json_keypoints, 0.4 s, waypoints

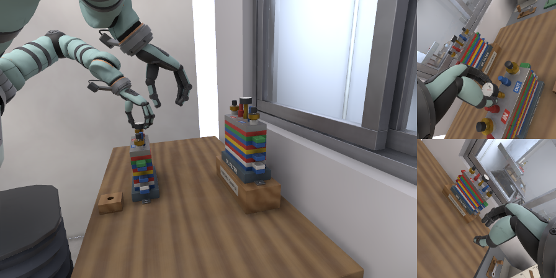R 428 -180 1112, 1 0 -100, 99 -12 1, 33, tips 13 16 105, 20 62 105, 6 62 106. L 441 97 1010, 0 1 -100, -73 68 1, 29, tips 11 -19 104, 20 -60 105, 6 -61 105. Base. Camera 222 -668 1180, 50 82 -28, 85 -53 -5
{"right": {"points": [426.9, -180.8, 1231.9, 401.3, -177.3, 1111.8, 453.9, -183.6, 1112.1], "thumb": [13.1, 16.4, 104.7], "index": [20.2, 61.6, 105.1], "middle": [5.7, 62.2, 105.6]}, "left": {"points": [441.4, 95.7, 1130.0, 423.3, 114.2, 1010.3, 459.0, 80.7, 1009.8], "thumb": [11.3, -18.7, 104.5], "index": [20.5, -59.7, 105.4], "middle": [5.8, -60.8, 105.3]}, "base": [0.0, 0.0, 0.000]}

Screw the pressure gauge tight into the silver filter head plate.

{"right": {"points": [426.6, -180.7, 1232.1, 401.1, -177.4, 1112.0, 453.4, -183.7, 1112.3], "thumb": [13.1, 16.7, 104.7], "index": [20.2, 61.7, 105.0], "middle": [5.7, 62.2, 105.7]}, "left": {"points": [441.2, 97.1, 1129.8, 424.0, 116.0, 1009.8, 459.0, 78.4, 1009.9], "thumb": [11.4, -17.6, 104.5], "index": [20.5, -60.8, 105.4], "middle": [5.6, -61.9, 105.3]}, "base": [0.0, 0.1, 0.000]}
